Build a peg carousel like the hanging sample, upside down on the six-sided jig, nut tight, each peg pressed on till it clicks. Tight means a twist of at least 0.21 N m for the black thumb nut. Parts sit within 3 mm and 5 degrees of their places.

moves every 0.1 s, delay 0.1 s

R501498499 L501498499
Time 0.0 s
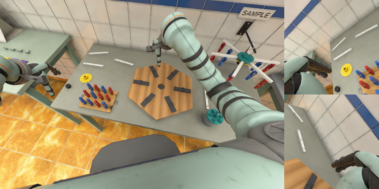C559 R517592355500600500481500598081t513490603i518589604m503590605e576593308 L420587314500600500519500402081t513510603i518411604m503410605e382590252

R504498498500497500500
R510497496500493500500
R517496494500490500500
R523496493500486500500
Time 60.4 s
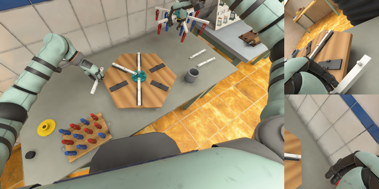C562 R538576379500600500428500570025t512521604i518559606m503559605e601550309 L448619335500600500404500526009t513472604i517450605m503450605e401585278

L525495499500518500500
L524496499500518500500
L524496498500518500500
L524497498500518500500t500488497i500507498m500504499
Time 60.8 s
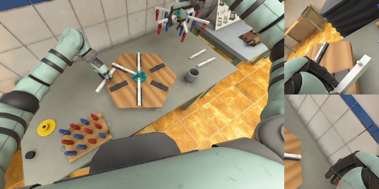C562 R538576379500600500428500570025t512521604i518559606m503559605e601550309 L459618335500600500415500552009t513472604i517450605m503450605e411581286

L524497498500518500500
L524498498500518500500
L522499499501516500500
L513499499501510500500
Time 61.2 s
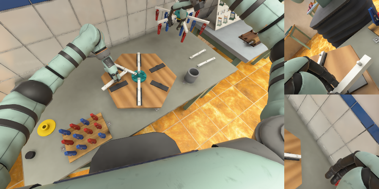C562 R537576379500600500428500570025t512521604i518559606m503559605e601550309 L470618335500600500433500574009t513472605i517450606m503450606e422578292

hold
hold
L498498498
L500498498500501500500
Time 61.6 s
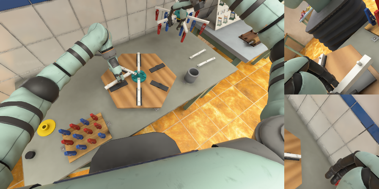C562 R537576379499600500428500570025t512521604i518559606m503559605e601550309 L472618335500600500437500578009t513472605i517450606m503450606e423577292

L508500498500506500500
L515503499500511500500
L512504499500511500500
L506504498500507500500
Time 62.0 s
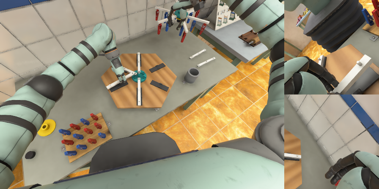C562 R538576379499600500428500570025t512521604i518559606m503559605e601550309 L476619335500600500446500584009t513472605i517450606m503450606e430576294

L502501498
L499499498501501500500
hold
hold
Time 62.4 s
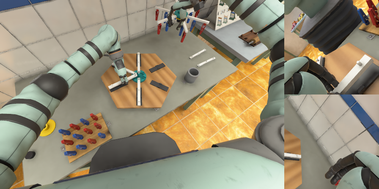C562 R537576379500600500428500570025t512521604i518559606m503559605e601550309 L477620335500600500450500587009t513472605i517450606m503450606e431576294

hold
hold
hold
L498498498
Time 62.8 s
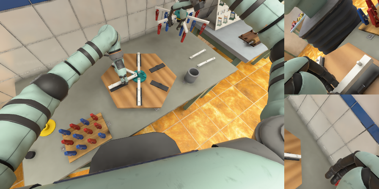C562 R537576379499600500428500570025t512521604i518559606m503559605e601550309 L477620335499600500450499587009t513472605i517450606m503450606e431576294

hold
L498498498
hold
hold
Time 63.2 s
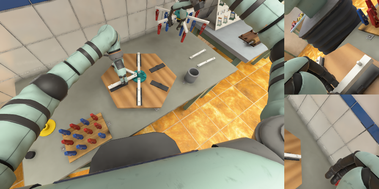C562 R537576379499600500428500570025t512521604i518559606m503559605e601550309 L476620335500600500450499587009t513472605i517450606m503450606e430576294

hold
L499500499500502499500
L498502499499503499500
L498503499
L499504499
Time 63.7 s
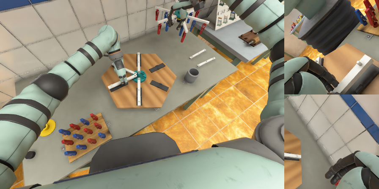C562 R537576379499600500428500570025t512521604i518559606m503559605e601550309 L476621335500600499452501588009t513472605i517450606m503450606e431576295

L499506498
L499506498
L499503499501500500500e502499501
Le500497502
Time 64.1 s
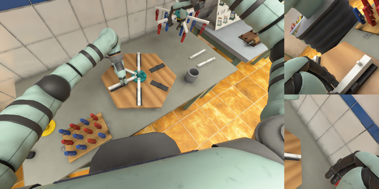C562 R537576379499600500428500570025t512521604i518559606m503559605e601550309 L476624335500600499452501588009t513472605i517450606m503450606e432577294

hold
hold
L499499498t500492497i500506498m500504498
L499500498t500497499i500502499m500501499
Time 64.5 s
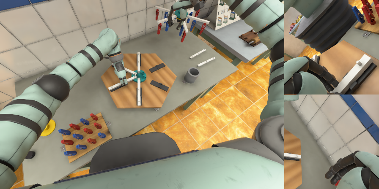C562 R537575379499600500428500570025t512521604i518559606m503559605e601550309 L476624335500600500452500588009t513472605i517450606m503450606e431577294

Lt500501500i500499500m500499500
Lt500501500m500498500
Lt500502500i500498500m500498500
Lt500502500i500497500m500497500
Lt500503500i500496500m500497500
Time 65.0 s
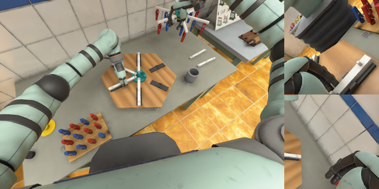C562 R537575379499600500428500570025t512521604i518559606m503559605e601550309 L476625335500600500452500588015t513474605i517447606m503447606e431577294

Li500498500
Lt500501500
L499497498t500501500i500499500m500498500
L498491497500498500500t500504500i500497500m500496500
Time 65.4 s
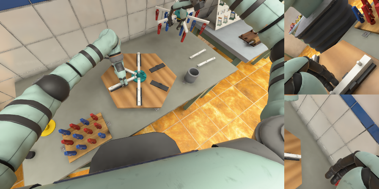C562 R537575379499600500428500570025t512521604i518559606m503559605e601550309 L476624335500600500452500588019t513476605i518445606m503445606e431577294

L494485494500495500500
L487485488500489500500
L480487482500484500500
L476489479500482500500
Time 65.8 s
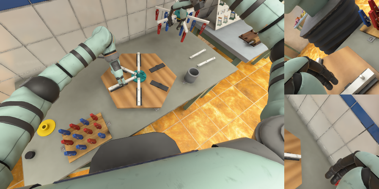C562 R537576379499600500428500570025t512521604i518559606m503559605e600550309 L472619331500600501442499581026t513480605i518442606m503441606e423577292

L475490479499481499500
L475491480499481499500
L475493481499482500500
L474493482499482500500
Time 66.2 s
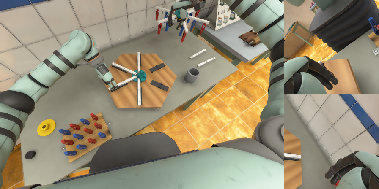C562 R538575379499600500428500570025t512521604i518559606m503559605e601550309 L460615322500600501419499559026t513480605i518442606m503441606e401581280

L473493483499481500500e471505472
L472493484499482500500
L471493485499482500500
L471493487499482500500
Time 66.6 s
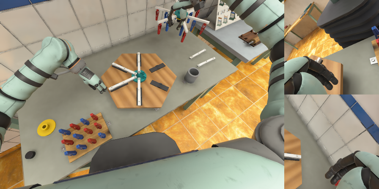C562 R538575379499600500428500570025t512521604i518559606m503559605e601550309 L448612315500600500406499533026t513480605i518442606m503441606e388582267

L471493489500482499500
L470494490500482500500
L470494490499482500500
L470494492499481500500e485496471
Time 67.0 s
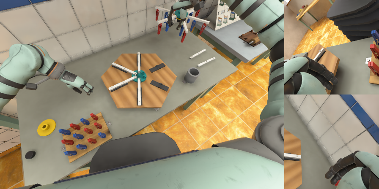C562 R538575379499600500428500570025t512521604i518559606m503559605e601550309 L435610311500600500400500505026t513480605i518442606m503441606e378580252

L470494494500482500500
L469494494500482500500
L469495495500482501500
L469495497500482501500
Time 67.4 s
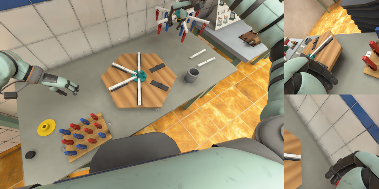C562 R538575379499600500428500570025t512521604i518559606m503559605e601550310 L421608309500600500403500477026t513480605i518442606m503441606e372577239

L469494498500481500500
L470494499500482500500
L470495499500482500500e496494482
L469495500500482500500e497495483
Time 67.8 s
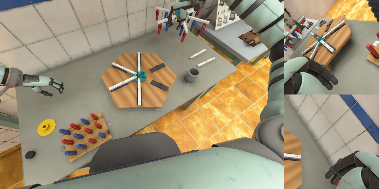C562 R538575379499600500428500570025t512521604i518559606m503559605e601550310 L407606309500600500413500450026t513480605i518442606m503441606e369573229

L469495501500482501500e497493486
L469495502500481501500e497492487
L470495502500481500500e498493489
L470495503500482501500e498494492
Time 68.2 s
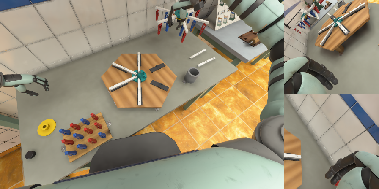C562 R538576379500600500428500570025t512521604i518559606m503559605e601550310 L393604310501600500431500427026t513480605i518442606m503441606e368569223

L470495503500482501500
L472495503500483500500
L475495503500485500500
L481497502500488501500
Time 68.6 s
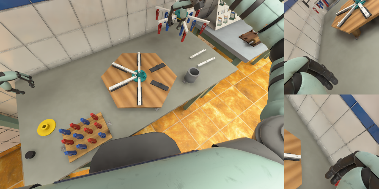C562 R538575379500600500428500570025t512521604i518559606m503559605e601550310 L380603312501600499452500412026t513480605i518442606m503441606e367566220

L488497501500492501500
L494498500500496501500
hold
hold
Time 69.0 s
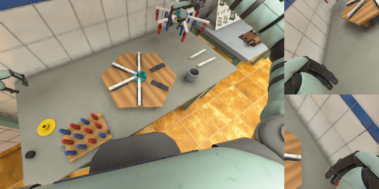C562 R538575379500600500428500570025t512521604i518559606m503559605e601550310 L377602312500600499459499409026t513480605i518442606m503441606e367565220

hold
L501498499
hold
L502498499
hold
L502498500
hold
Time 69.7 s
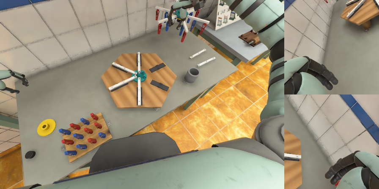C562 R538575379500600500428500570025t512521604i518559606m503559605e601550310 L377602312500600499459499409026t513480605i518442606m503441606e367565220

hold
hold
B499494503
B497485510
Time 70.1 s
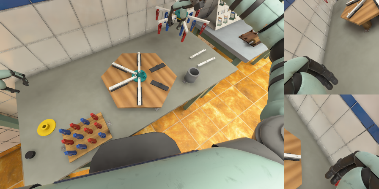C562 R538575379500600500428500570025t512521604i518559606m503559605e602550310 L378603313500600499459500409026t513480605i518442606m503441606e368565220

B494474517
B492464522
B491455528
B490448533
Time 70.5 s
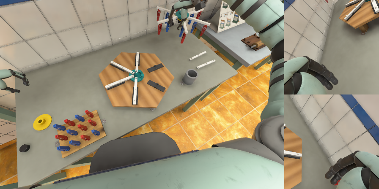C562 R539575379500600500428500570025t512521604i518559606m503559605e603550310 L378602313500600500459500409026t513480605i518442606m503441606e368565220

B488442537
B488439539
B488437539
L500499499 B488437539
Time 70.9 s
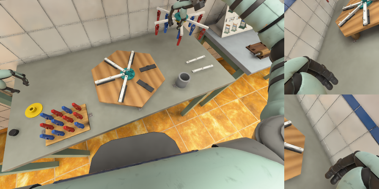C562 R538575379500600500428500570025t512521604i518559606m503559605e601550310 L377602313500600500459500409026t513480605i518442606m503441606e367565220

B488439538
B489443536
B490450532
B491457527
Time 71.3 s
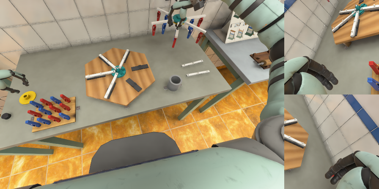C562 R537575379499600500428499570025t512521604i518559606m503559605e599550310 L377602313500600499459499409026t513480605i518442606m503441606e365565220

B493466522
B495476515
R496498499500500499500 B497487508
hold
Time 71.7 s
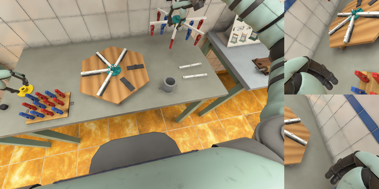C562 R537575379500600500428500570025t512521604i518559606m503559605e599550310 L376602313500600499459499409026t513480605i518442606m503441606e365565220

hold
hold
hold
hold
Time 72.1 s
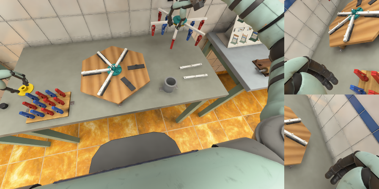C562 R538575379500600500428500570025t512521604i518559606m503559605e602550310 L377603312500600499459500409026t513480605i518442606m503441606e368565220

hold
hold
hold
hold
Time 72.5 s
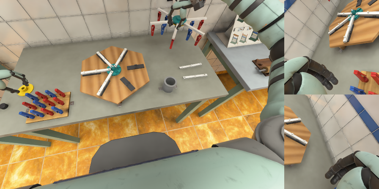C562 R537575379500600500428500570025t512521604i518559606m503559605e601550310 L377602312500600499459499409026t513480605i518442606m503441606e367565220

R509509496500501500500
R520521492500503500500
R529529490500505500500
R534535489500506500500
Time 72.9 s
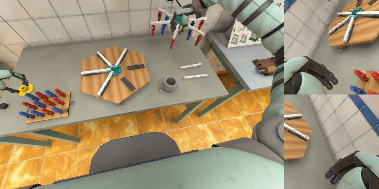C562 R545584376500600500431500573025t512521604i518559606m503559605e607553304 L377602312500600499459499409026t513480605i518442606m503441606e367565220

R535538488500507500500
R535539488500509500500
R534539488500510500500
R534539487500511500500
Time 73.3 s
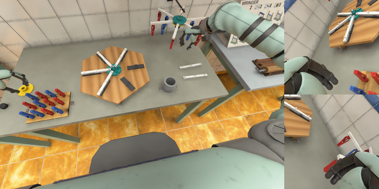C562 R560602372500600500441500581025t512521604i518559606m503559605e617557293 L377602313500600499459499409026t513480605i518442606m503441606e367565220

R534539487500513500500
R533538488500514500500
R533539489500515500500
R533539489500516500500
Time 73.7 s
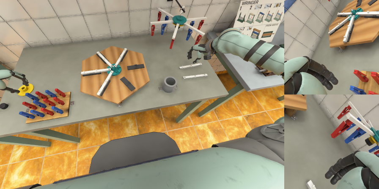C562 R575620367500600500460500592025t512521604i518559606m503559605e622560284 L377602313500600499459499409026t513480605i518442606m503441606e367565220

R530536489500516500500
R526532490500515499500
R518524493500512499500
R510515496500508500500
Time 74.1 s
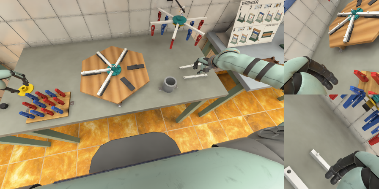C562 R586634363500600500481500598025t512521604i518559606m503559605e624565279 L377602313500600499459499409026t513480605i518442606m503441606e367565220

R505507498
hold
hold
hold
hold
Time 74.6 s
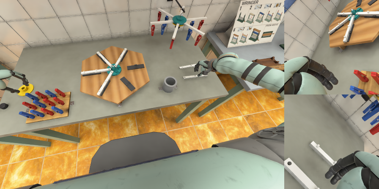C562 R587637363500600500484500599025t512521604i518559606m503559605e624567278 L377602313500600499459499409026t513480605i518442606m503441606e367565220

hold
R499498499
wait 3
R500508499
R500517499501501500500
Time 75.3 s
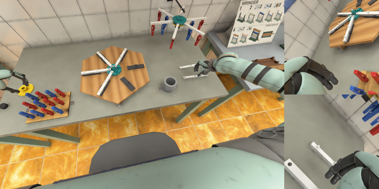C562 R587637363500600500484500599025t512521604i518559606m503559605e624568279 L377602313500600499459499409026t513480605i518442606m503441606e367565220

R501517500
R501514500
R500507499500500499500
hold
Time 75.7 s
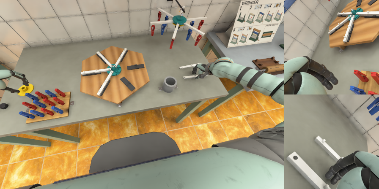C562 R587645363500600500485500599025t512521604i518559606m503559605e622573279 L377602313500600499459499409026t513480605i518442606m503441606e367565220

hold
Rt501504500i500496500m500497500
Rt501506500i500494500m500495500
Ri500494500m500495500
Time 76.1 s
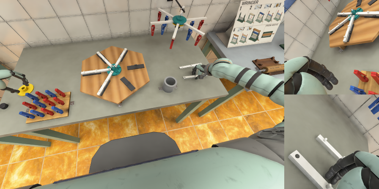C562 R587644363501600500485500599022t513522604i518557606m503557605e622573279 L377602313500600499459499409026t513480605i518442606m503441606e367565220

Rt500504500i500494500m500495500
Rt500504500i500494500m500495500
Rt500504500i499495500m500495500
Rt500501500i499498499m500499500
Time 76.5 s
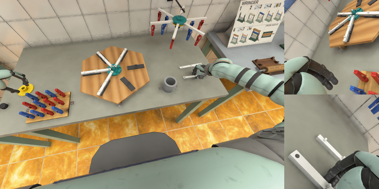C562 R587644363501600500485500599012t513526605i518550606m503551606e622573279 L377602313500600499459499409026t513480605i518442606m503441606e367565220

Rt500505498i499496498m500499499
Rt501510497i500494498m500498499
Rt501512496i500492497m500497498
hold
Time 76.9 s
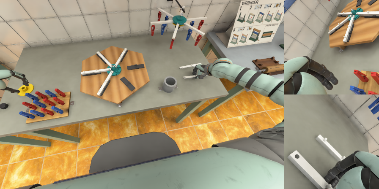C562 R587645363501600500485500599010t513527604i518550606m503551605e622573279 L377602313500600499459499409026t513480605i518442606m503441606e367565220

Ri499491497m500496498
hold
hold
R497489499
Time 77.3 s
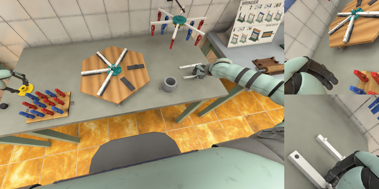C562 R587645363501600500485500599010t513527604i517549606m503550605e622573279 L377602313500600499459499409026t513480605i518442606m503441606e367565220

R491478499
R477474499
R463474500
R455476500
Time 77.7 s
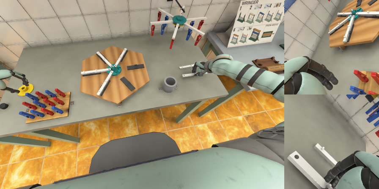C562 R580636363501600500485500599009t513527604i517549606m503550605e622570281 L377602313500600499459499409026t513480605i518442606m503441606e366565220

R452479500
R451482500500499501500
R451483499
R451485499
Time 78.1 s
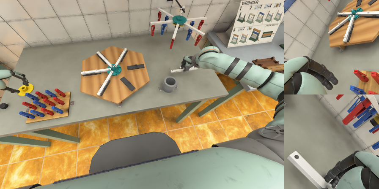C562 R558628363500600500484500599009t513527604i517549606m503550605e614575290 L377602313500600499459499409026t513480605i518442606m503441606e367565220

R450486500
R450487499500499500500
R450487499
R450488500
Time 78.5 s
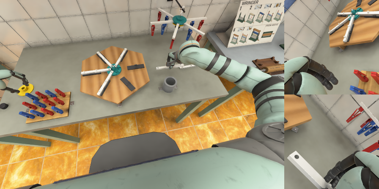C562 R536622363500600500484500599009t513527604i517549606m503550605e601580301 L377602313500600499459499409026t513480605i518442606m503441606e367565220

R450490500
R450491499
R450492499
R450493499
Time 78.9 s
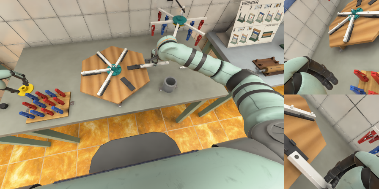C562 R513618363500600500484500599009t513527604i517549606m503550605e582583310 L377602313500600499459499409026t513480605i518442606m503441606e367565220

R451495499501499500500m501497499
R455498499e458497511
R460502499
R474505499
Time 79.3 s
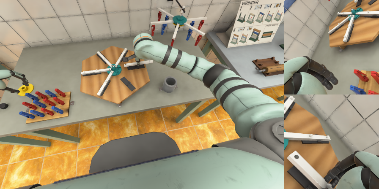C562 R492618363501600500483500599010t513527604i517549606m504550605e564583314 L377602312500600499459499409026t513480605i518442606m503441606e367565220

R486507499
R495504499
hold
hold
